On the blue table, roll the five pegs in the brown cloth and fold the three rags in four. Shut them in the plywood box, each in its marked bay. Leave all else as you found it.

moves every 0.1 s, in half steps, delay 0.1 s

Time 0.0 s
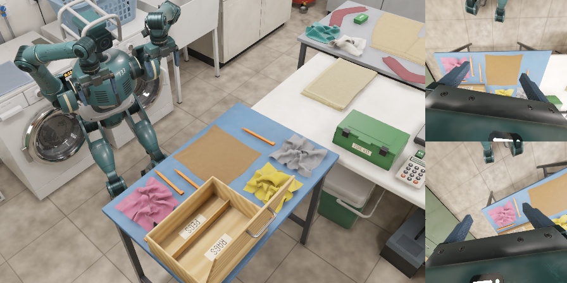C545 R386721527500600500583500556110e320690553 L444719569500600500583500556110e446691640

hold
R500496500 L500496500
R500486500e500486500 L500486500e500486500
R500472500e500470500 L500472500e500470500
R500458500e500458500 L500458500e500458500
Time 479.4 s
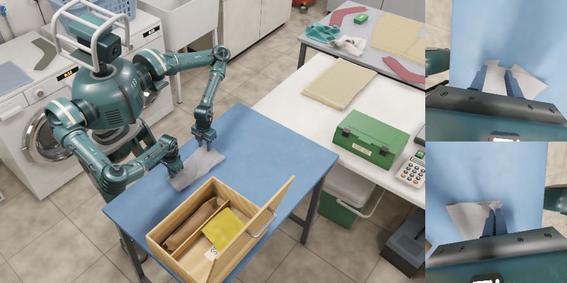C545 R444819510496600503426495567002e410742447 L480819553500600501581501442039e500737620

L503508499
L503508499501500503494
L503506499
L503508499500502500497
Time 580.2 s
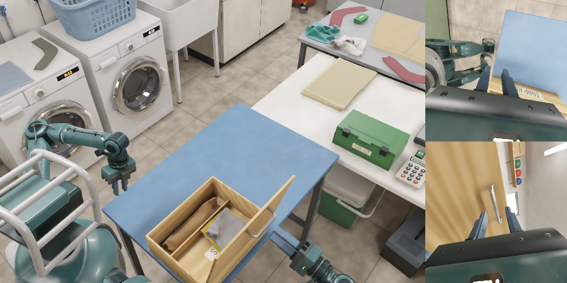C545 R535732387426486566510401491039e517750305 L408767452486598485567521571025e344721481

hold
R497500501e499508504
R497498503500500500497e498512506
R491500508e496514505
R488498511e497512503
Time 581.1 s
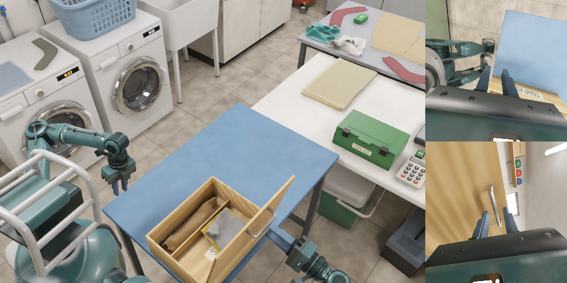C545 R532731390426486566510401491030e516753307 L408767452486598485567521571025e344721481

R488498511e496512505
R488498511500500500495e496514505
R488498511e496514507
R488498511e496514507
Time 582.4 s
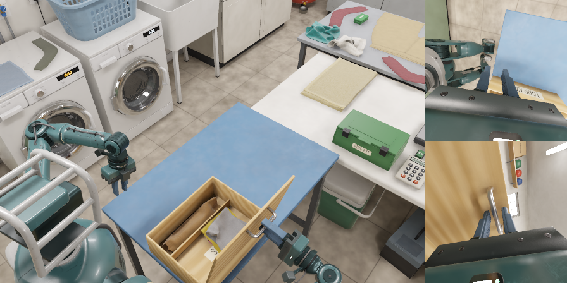C545 R527731394426486566510401491022e514759310 L408767452486598485567521571025e344721481

R500500500500500500494
R500500500500500500495
R500500500500500500496
R500500500500500500497
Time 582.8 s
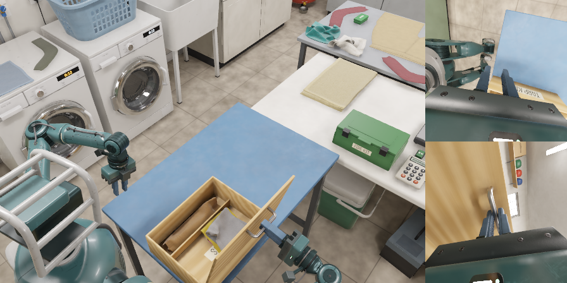C545 R527731394426486566510401491011e514759310 L408767452486598485567521571025e344721481

hold
R501498498500500500497
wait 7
R499498502
R497496503498500499500
R494496506497500497500
R491494508497500497500e500504506
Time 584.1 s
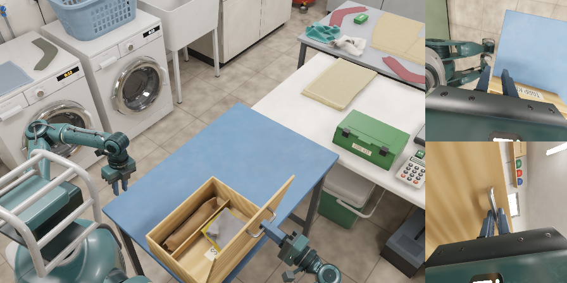C545 R527731394426487566510401491010e514759310 L408767452486598485567521571025e344721481

R491494508497500497500e499506508
R491496508497500497500e499506508
R491496508497500497500e500502506
R491496508497500497500e500502506
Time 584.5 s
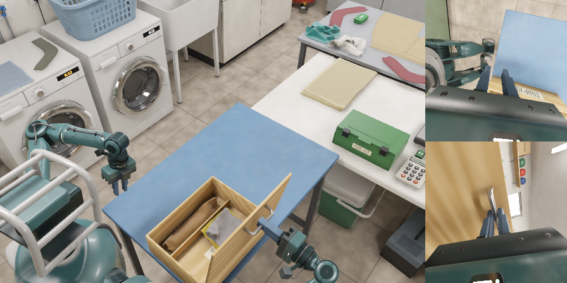C545 R525730396426491566507400494010e514760311 L408767452486598485567521571025e344721481

R491496508497500497500e500502506
R491496508497500497500e500502506
R491494508497500497500e502502507
R491494508497500497500e502502507
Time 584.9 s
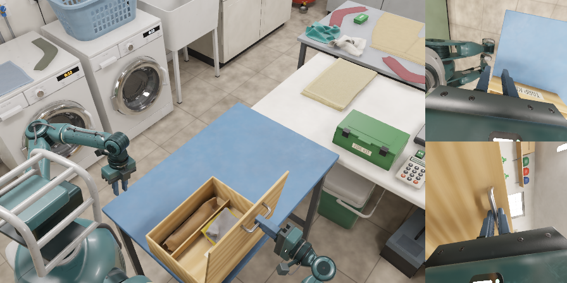C545 R523729398426495567504400496010e515760312 L408767452486598485567521571025e344720481

R491496508497500497500e502502507
R491496508497500497500e500500506
R491496508
R491496508497500497500
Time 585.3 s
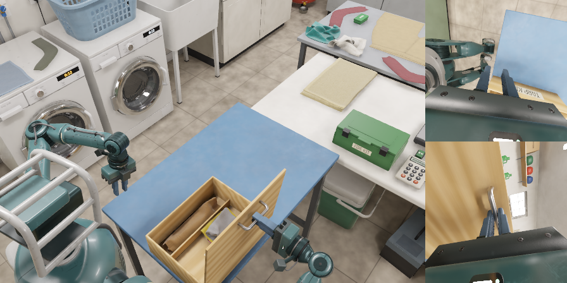C545 R522729399426499567501400499010e515760314 L408767452486598485567521571025e344721481

R492496506497500497500
R492496506497500497500
R492496506497500497500
R491496508497500497500
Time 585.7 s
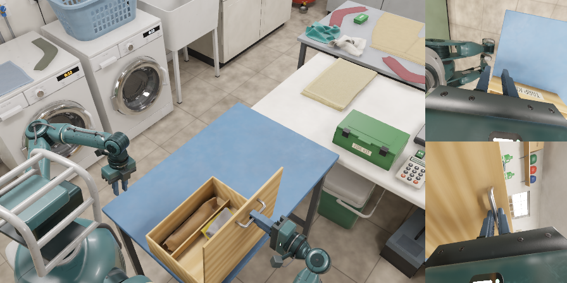C545 R520729401426502567498400501010e515759314 L408767452486598485567521571025e344720481

R491496508497500497500
R491496508497500497500
R491496508497500497500
R491496508497500497500
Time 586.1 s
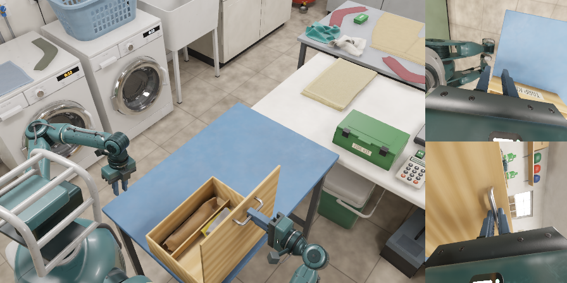C545 R518728402426506567495400504010e516758315 L408767452486598485567521571025e344720481

R491496508497500497500
R491496508497500497500
R492496506497500497500
R492496506496500499500
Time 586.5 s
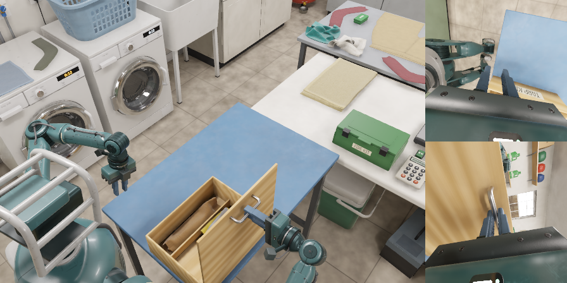C545 R516728404426510566492401507010e516758315 L408767452486598485567521571025e344720481

R491496508496500499500
R489496507497500497500
R489496507497500497500
R492496506497500497500
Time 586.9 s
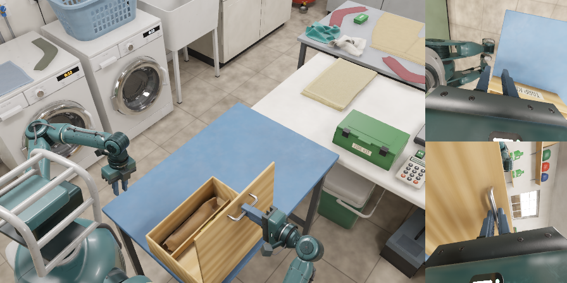C545 R515728406426514566490401509010e517757316 L408767452486598485567521571025e344720481

R492496506497500497500
R492496504
hold
R498496499
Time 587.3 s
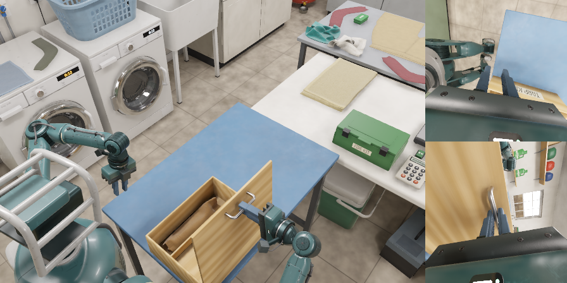C545 R513728407427517566487401511010e517756317 L408767452486598485567521571025e344720481

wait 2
R493498502498498499500
R484498509495498496500
R475500519491498490500
R466502524487498487500
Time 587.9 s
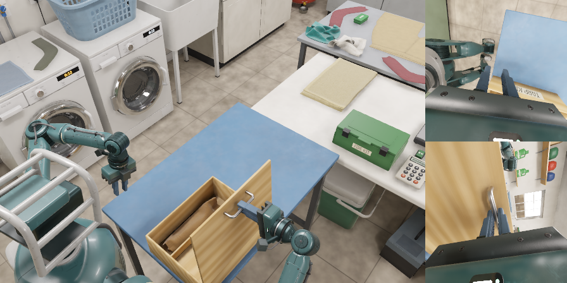C545 R512728408427519565485402513010e518755318 L408767452486598485567521571025e344720481

R461504529484498484500
R457508532482498483500
R454510535481498481500
R454514537481498481500
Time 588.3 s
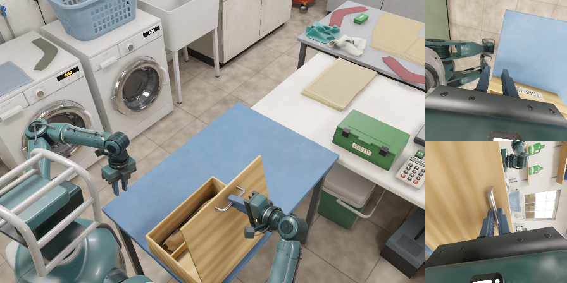C545 R505729414430534563475406523010e519752323 L408767452486598485567521571025e344720481

R454518537481498481500
R452520536481498481500
R454524535481498481500
R455526533481498481500
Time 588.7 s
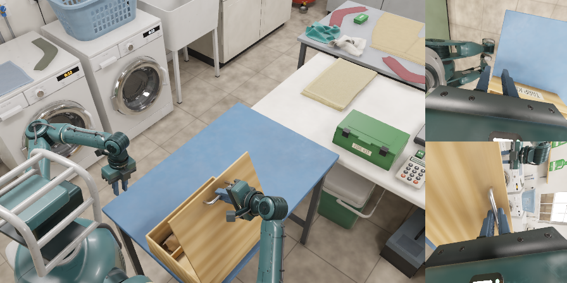C545 R496732422436552557462414534010e521748331 L408767452486598485567521571025e344720481

R455528533479498480500
R457532532479498480500
R458534530481498481500
R459536528481498481500
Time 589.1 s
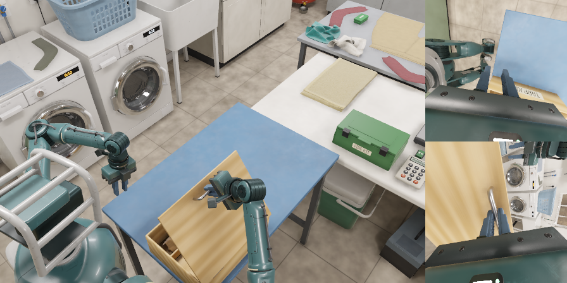C545 R488738430445568549450426545010e521744342 L408767452486598485567521571025e344720481

R461540529479498480500
R461542527479498480500
R464544526481500481500
R466546524481500481500
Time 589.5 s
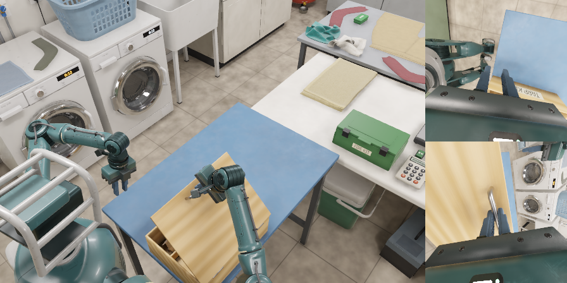C545 R480746436456581539440441554010e519740352 L408767452486598485567521571025e344720481

R467548523479498480500
R469550521479498480500
R471552517479500480500
R473552516481500481500
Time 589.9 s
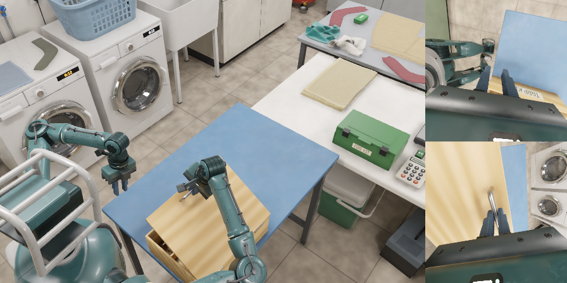C545 R474755442468591528432458560010e515738363 L408767452486598485567521571025e344720481

R477550513483500482500
R481548513483500482500
R484544509484500484500
R487540508486500487500
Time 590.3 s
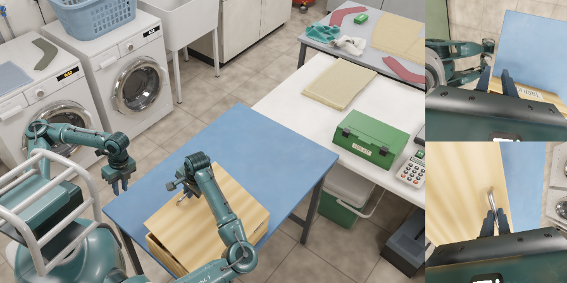C545 R470765445481597516428475564010e510737372 L408767452486598485567521571025e344720481

R488536504487500487500
R490532503489500490500
R493522502492500493500
R496510499
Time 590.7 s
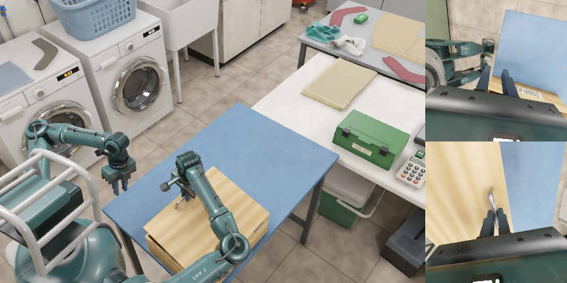C545 R468772447490599508426487566010e505737378 L408767452486598485567521571025e344720481

hold
hold
R497504497498500499500
R496508499497500497500
R496510499
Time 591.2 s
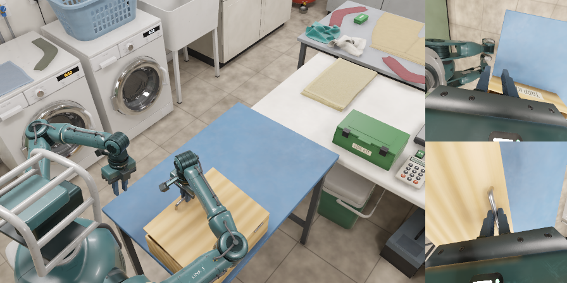C545 R467774447492599506426490566010e504737379 L408767452486598485567521571025e344720481

R496510499497500497500
R496512499495500496500
R496514499495500496500
R496514499495500496500
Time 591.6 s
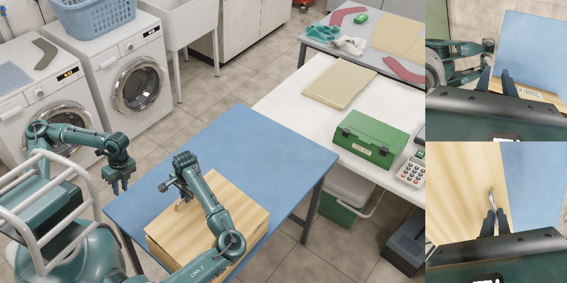C545 R467776448494600504425493566010e503737380 L408767452486598485567521571025e344720481

R496512499495500496500
R496512499495500496500
R496512499495500496500
R496512499495500496500
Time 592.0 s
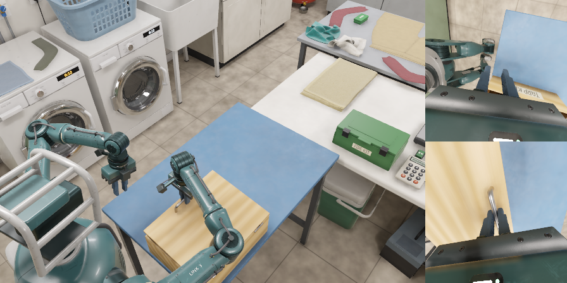C545 R467778448497600502425497566010e502737382 L408767452486598485567521571025e344720481

R498512499495500496500
R498512499495500496500
R498512499495500496500
R499510497497500497500
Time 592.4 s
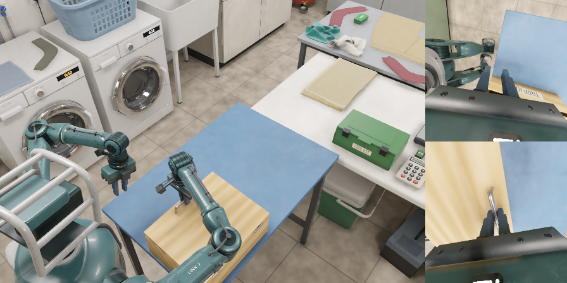C545 R466781448500600499425501566010e500738383 L408767452486598485567521571025e344720481

R499510497497500497500
R499508497497500497500
R499508497497500497500
R499506497
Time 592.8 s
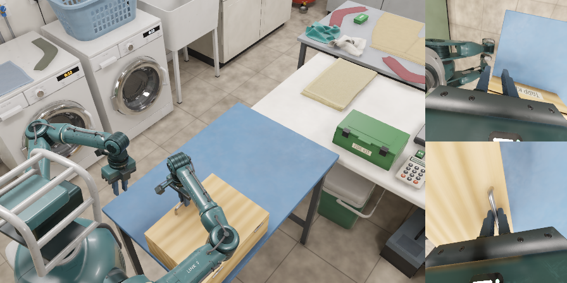C545 R466783449502600497425504566010e499738384 L408767452486598485567521571025e344720481

R499506497497500497500
R499504497
R499504497
R499504497498500499500
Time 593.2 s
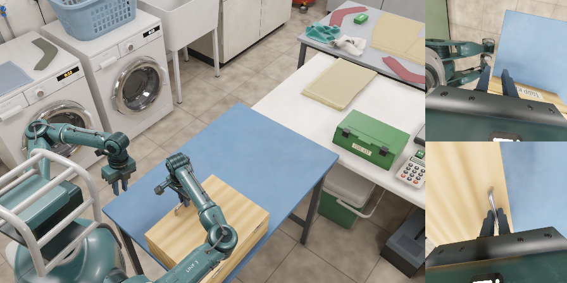C545 R466784449504600496425506566010e498738385 L408767452486598485567521571025e344720481

R499504497
R499504497498500499500
R499504497498500499500
R499506497497500497500
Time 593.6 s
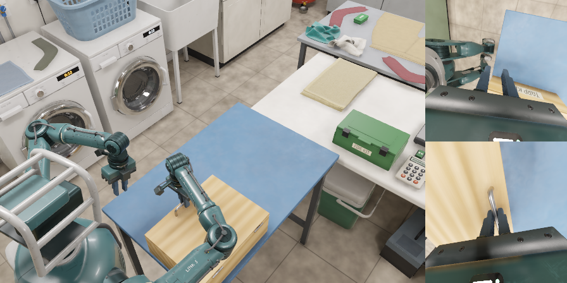C545 R466785449505600495425507566010e498738385 L408767452486598485567521571025e344720481

R499508497
R500496500499500502500
R501496498499500502500
hold
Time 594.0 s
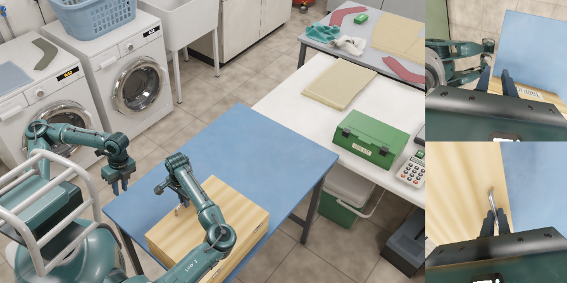C545 R466784449505600494425508566010e497738386 L408767452486598485567521571025e344721481

hold
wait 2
R499500497499500497500
hold
hold
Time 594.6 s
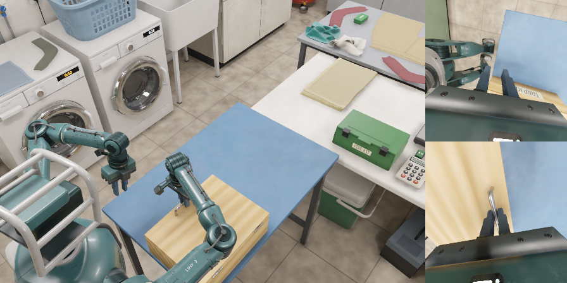C545 R466784449506600494425508566010e497738386 L408767452486598485567521571025e344720481

R499500497 L500500500500500500504
hold
hold
hold
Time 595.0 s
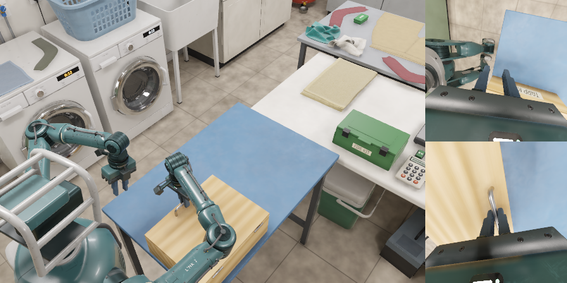C545 R466785449506600494425509566010e497738386 L408767452486598484567521571029e344721481

R499504496499500497507 L499500497500500500505
hold
hold
hold
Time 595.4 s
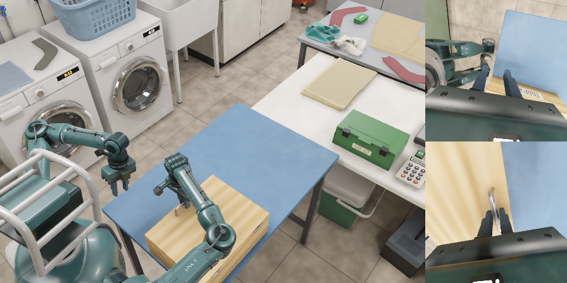C545 R466785448507600493425510566017e497738386 L408767452486598485567521571034e344721481

R502500501500500500509 L502500501500500500504
hold
R500500500 L500500500
hold
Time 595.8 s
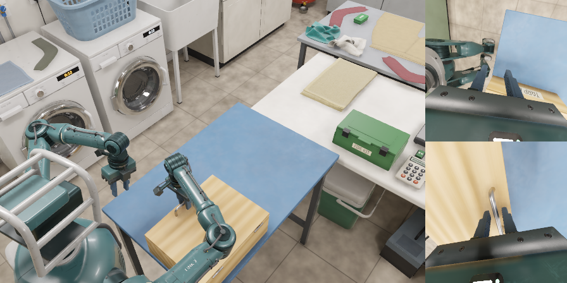C545 R466785448507600493425510566026e497738386 L408767452486598484567521571038e344721481

R499500502500500500510 L500500500500500500505
hold
R500500500
hold
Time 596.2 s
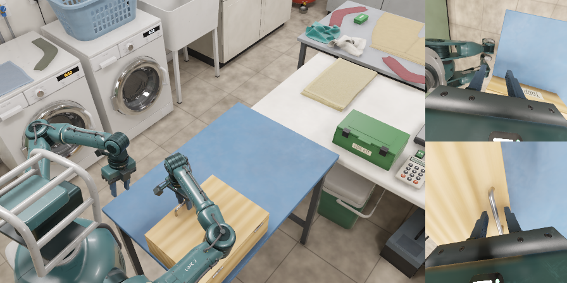C545 R466785448507600493425510566036e497738386 L408767452486598484567521571043e344721481

R500498500500500500508 L500500500500500500506
R500490500
R497480501500500500507 L500500500500500500506
R497468503e501472503
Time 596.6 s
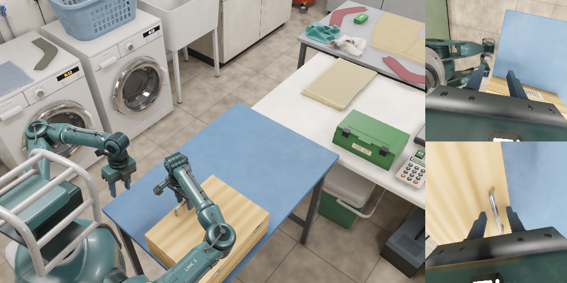C545 R466784448507600493425510566048e497738386 L408767452486598484567521571053e344721481

R497460503500500500506e500458506 L498500499500500500507
R497456503e501460503
R496456501499500502507e502460501 L500500500500500500506
R499458491e510456495
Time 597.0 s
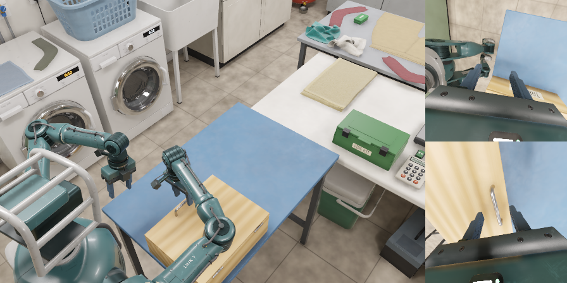C545 R465776449507600493425510566061e497731387 L408767452486598484567521571066e344720481

R503460478502500501508e518454483 L502498501500500500507
R505464461e529464470 L500500500
R509464448503502503508e536470462 L500500500500500500506
R509464444e538474456
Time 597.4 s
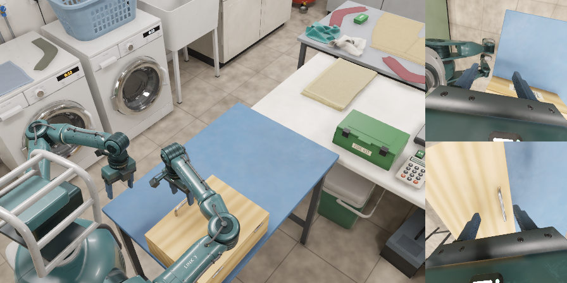C545 R466768443506600494425508566076e500723384 L408767452486598484567521571079e344721481

R510466440503500503507e538472452 L500500500500500500506
R508470439e533476454
R508472439501500503505 L500500500500500500505
R508478439501502503500e529484451
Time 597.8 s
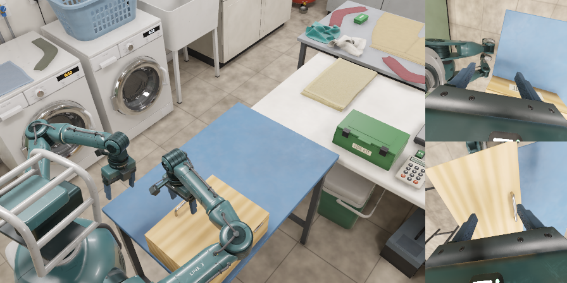C545 R468761431505600497425506566091e508717374 L408767452486598484567521571091e344721481

R507484435501502503505e527472446 L500500500500500500504
R506488434e525474445
R506488434501500503505e523486446 L498500499500500500505
R507488435
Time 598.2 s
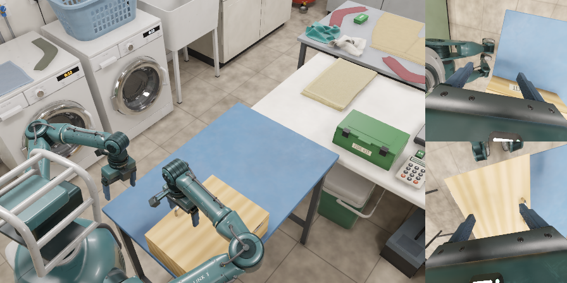C545 R469757418503600498426504567101e514713363 L408767452486598484567521571100e344720481

R507488435501500503503 L500500500500500500504
R505488441
R504492451
R503496472
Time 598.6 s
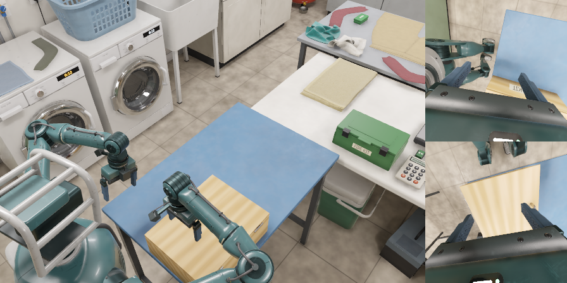C545 R471755405502600500426502567105e519712351 L408767452486598484567521571105e344721481

hold
hold
hold
hold
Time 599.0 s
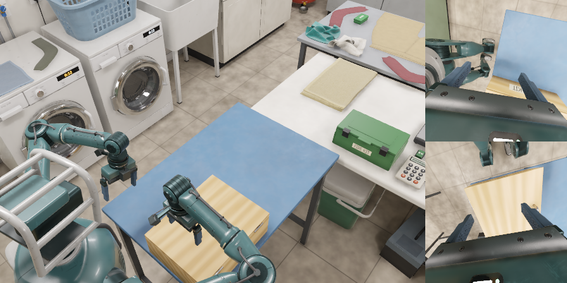C545 R471755403502600499426502567105e520712348 L408767452486598484567521571105e344721481

hold
hold
hold
hold
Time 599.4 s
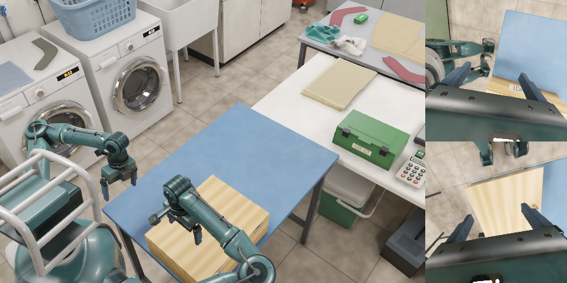C545 R471755403502600499426502567105e520712349 L408767452486598484567521571105e344721481

hold
hold
hold
hold
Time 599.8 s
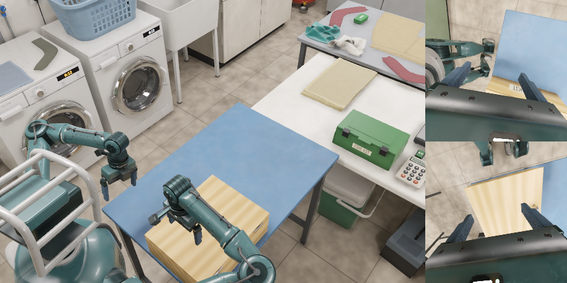C545 R471755403502600499426502567105e520712349 L408767452486598484567521571105e344721481

done
